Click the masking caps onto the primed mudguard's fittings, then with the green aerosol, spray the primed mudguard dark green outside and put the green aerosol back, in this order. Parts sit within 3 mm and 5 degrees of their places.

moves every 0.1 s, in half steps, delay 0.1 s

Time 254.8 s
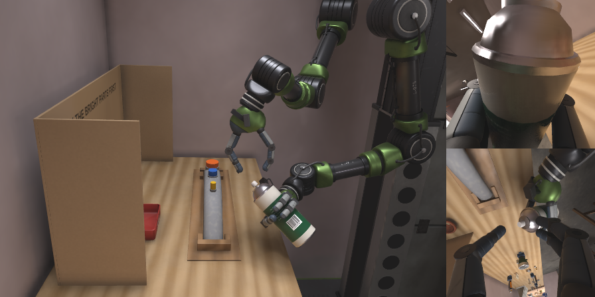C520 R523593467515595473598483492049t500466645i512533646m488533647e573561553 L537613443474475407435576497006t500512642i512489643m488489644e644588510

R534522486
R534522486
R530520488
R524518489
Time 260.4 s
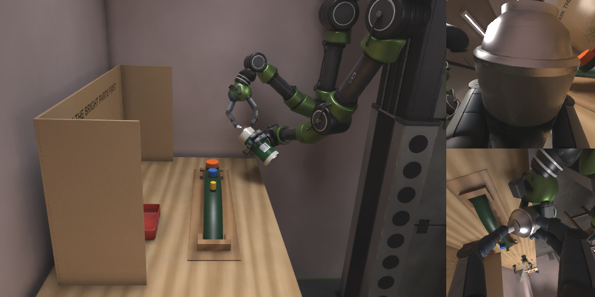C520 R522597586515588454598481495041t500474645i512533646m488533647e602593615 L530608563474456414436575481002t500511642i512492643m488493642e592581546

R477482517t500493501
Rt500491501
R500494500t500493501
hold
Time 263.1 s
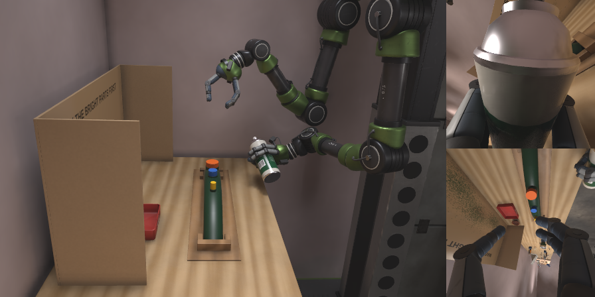C520 R498568560463576447593533482050t500466645i512533646m488533647e593592609 L530623560404508472492587549002t500511642i512492643m488493642e623591488

R492360450469514574500 L497430528553546469500
R499354465470512576500 L494420535553540476500
R509350480474508578500 L487416544553536483500
R518350491479504579500 L483420551553536486500
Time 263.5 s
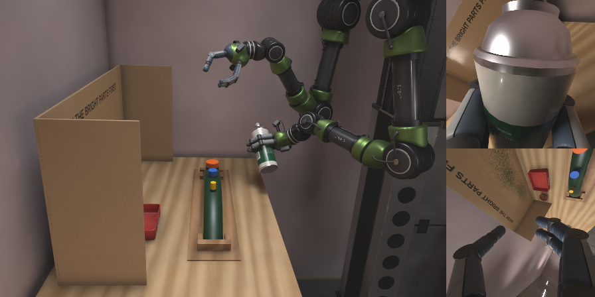C520 R495543551431542441569565467050t500466645i512533646m488533647e598592609 L529612565405530505524566571002t500511642i512492643m488493642e632589483

R531352500484500583500 L478428559550538490500
R542358499492496585500 L474434568549540491500
R554380492504492585500 L471446578546542490500
R561400485514488581500 L472458586543546489500
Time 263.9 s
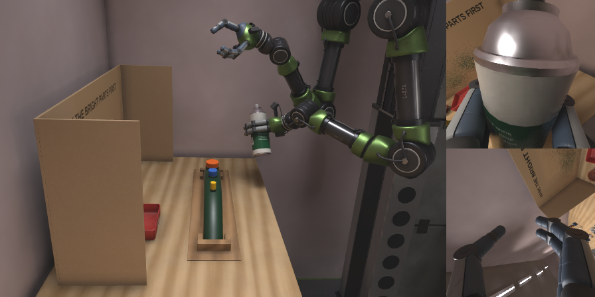C520 R500516550421500439530588462050t500466645i512533646m488533647e601593611 L525600577412531535545540579002t500511642i512492643m488493642e632590491

R562432475525484574500 L473470593540552492500
R559464465536480565500 L476478600539556490500
R550492456548480557500 L480480603537560491500
R541528448563478548500 L489482602536564489500
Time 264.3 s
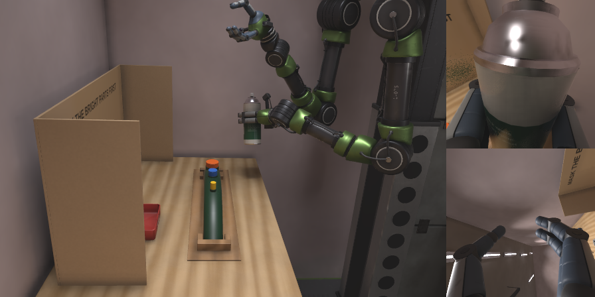C520 R511504544432479430492597479050t500466645i512533646m488533647e601593612 L521595594429523566570519569002t500511642i512492643m488493642e619593502

R527562445574478538500 L495482593532562491500
R510598451584480525500 L501482577528554492500
R495620465590482512500 L506484558520544494500
R481634486592488499500 L508488540514532496500
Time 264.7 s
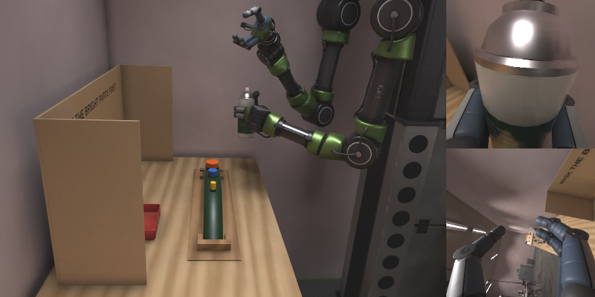C520 R515516534445501417471594520050t500466645i512533646m488533647e596592610 L521592610457510590590504543002t500511642i512492643m488493642e603592511

R471638506592494489500 L507490526510522496500
R466632529591502480500
R468618546588508475500 L503496505499506498500
R474594557582514472500
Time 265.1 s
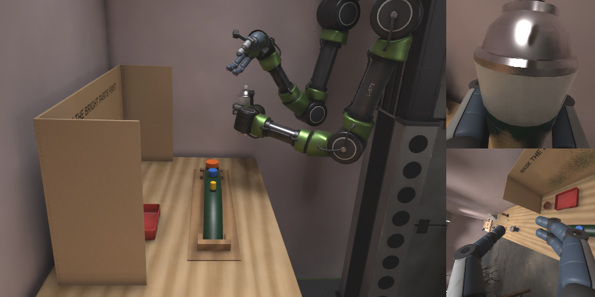C520 R510541536449549429476571566050t500466645i512533646m488533647e587590607 L522590614469505595595500531002t500511642i512492643m488493642e598591514

R484570560572518471500
R492542555559518474500
R497524544545518478500
R503510531531514485500
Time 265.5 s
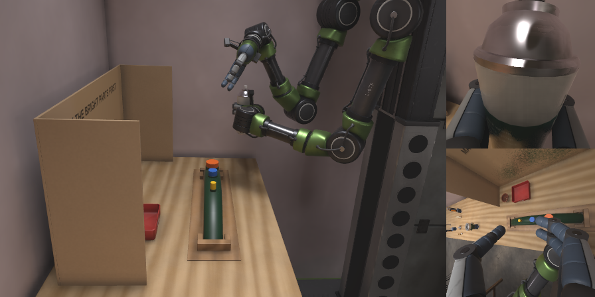C520 R507554547455580461494541591050t500466645i512533646m488533647e576587603 L522590614469506595595500531002t500511642i512492643m488493642e598591514

R506502520520510490500
hold
hold
hold
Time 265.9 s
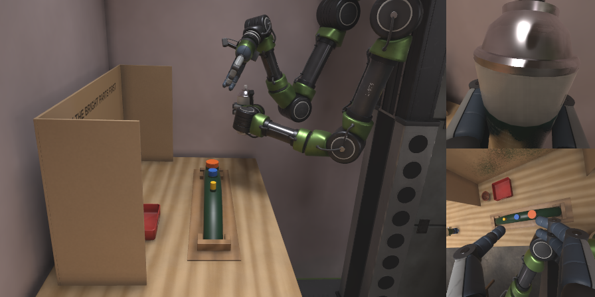C520 R507555551458587472502531595050t500466645i512533646m488533647e573585601 L522590614469506595595500531002t500511642i512492643m488493642e598591514

hold
B504505500
B512516501
B521529502
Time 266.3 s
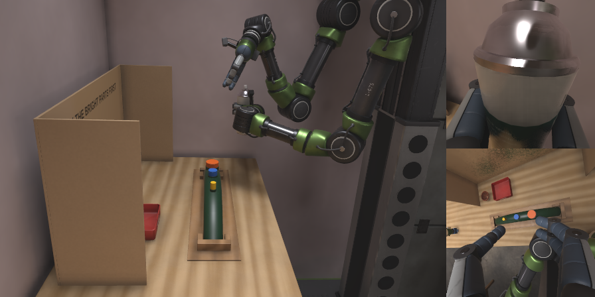C520 R506555550458586472501531595050t500466645i512533646m488533647e571585598 L521590613469506595595500531002t500511642i512492643m488493642e596591511

B526538502
B528540502
B524534502
B516522502
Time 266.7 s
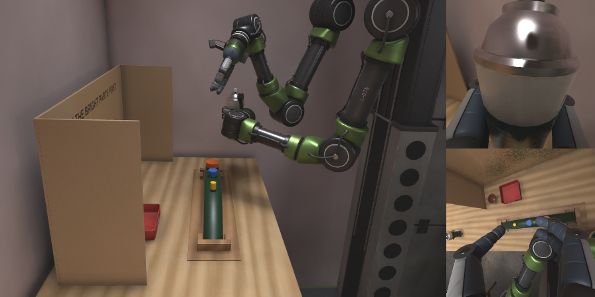C520 R494556528459587473501530595050t500466645i512533646m488533647e560585581 L508591592468505595595499532002t500511642i512492643m488493642e586591494

B506508500
B505502499
L511496517 B513504499
B524509499
